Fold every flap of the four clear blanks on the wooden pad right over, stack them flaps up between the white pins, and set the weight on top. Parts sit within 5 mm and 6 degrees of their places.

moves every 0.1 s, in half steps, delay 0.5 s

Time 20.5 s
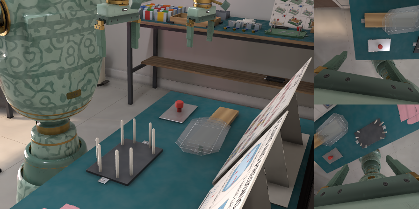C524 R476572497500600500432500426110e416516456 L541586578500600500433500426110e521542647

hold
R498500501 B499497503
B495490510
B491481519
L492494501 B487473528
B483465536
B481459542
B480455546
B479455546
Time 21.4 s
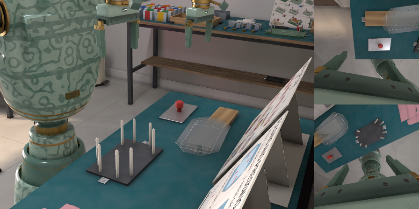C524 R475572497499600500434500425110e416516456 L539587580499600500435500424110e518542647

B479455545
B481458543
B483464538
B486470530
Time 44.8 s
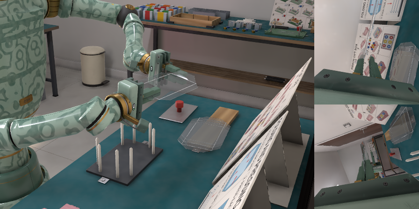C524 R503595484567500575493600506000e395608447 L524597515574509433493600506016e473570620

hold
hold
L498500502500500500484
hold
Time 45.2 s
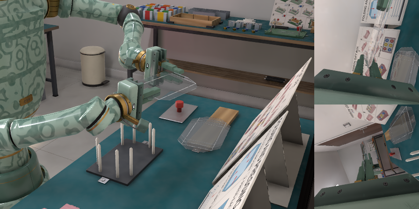C524 R503595485566500575493600506000e395608447 L521595511574509433493600506016e474571617

hold
hold
hold
hold
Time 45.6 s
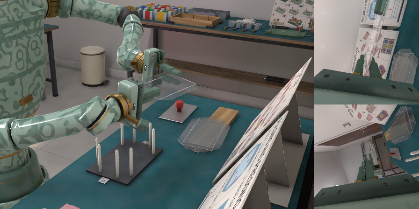C524 R503595485566501575493600505000e395608447 L520595510574509433493600506016e474571616

hold
hold
hold
hold
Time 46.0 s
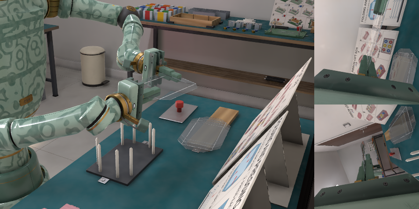C524 R503595485566501575493600506000e395608447 L520596510574509433493600506001e474571616

hold
hold
L498498500498500500519
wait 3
L476496507e500494506
L435492517
L403492521
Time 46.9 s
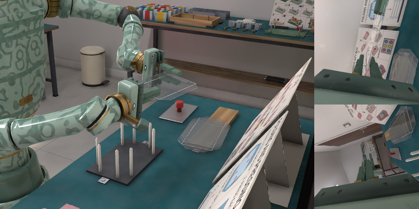C524 R503595485566501575493600506000e395608447 L520595510574508433494600505020e474571616

L391494515
L408514496e495534484
L438544467500500500500
L467548445
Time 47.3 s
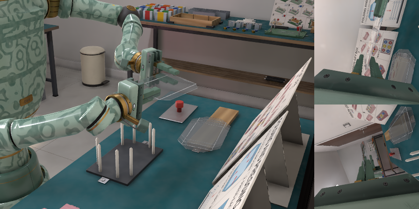C524 R503596485566501575493600506000e395608447 L516595511574508433493600505020e474571617

L489526438
L496496448500500500496
L493472468
L493460482e509482480
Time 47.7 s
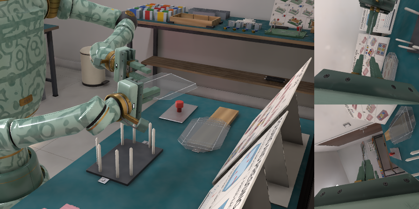C524 R503595485566501575493600505000e395608447 L495597512574509433493600505020e472576619

L499464486
L507470484
L515480481
L523492477
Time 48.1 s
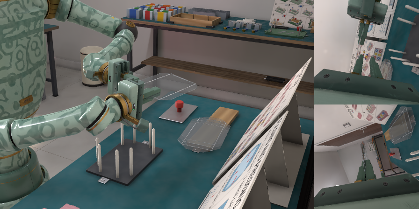C524 R503595485566501575493600506000e395608447 L493601500574509433493600505016e472584606

L529506475
L525510479
L510506490
hold
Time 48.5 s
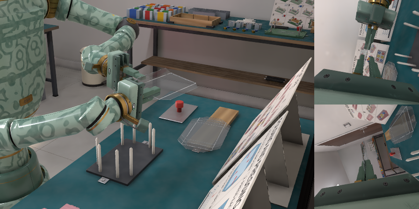C524 R503595484566500575493600506000e395608447 L494594497574509433493600506016e474580602

hold
L500500502500500500484
hold
hold
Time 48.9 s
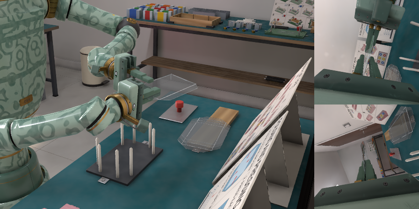C524 R503595485567501575493600506000e395608447 L499595492574509433493600505016e475579598

hold
hold
hold
hold
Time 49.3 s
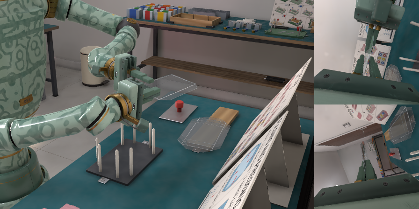C524 R503595485566501575493600505000e395608447 L499595492574509433493600506003e475579598

R498500500500500500520
hold
L498498500
R500498500
R502498494
R510500457
R518504417
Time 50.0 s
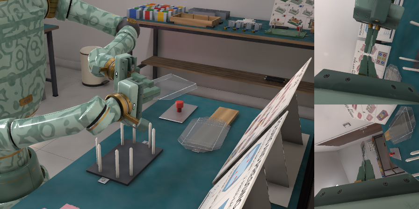C524 R503595485566501575493600505005e395608447 L499595492574509433493600506001e475579598

R520510409
R521516425
R519538469
R519554513
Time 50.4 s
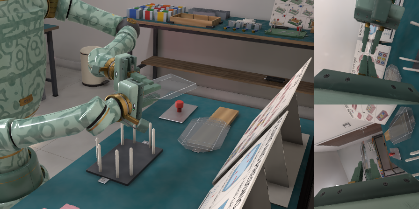C524 R503595484566501575493600505020e396608447 L499595492574509433493600505001e475580598

R524536541
R528502553500502500496
R524476543
R513464523
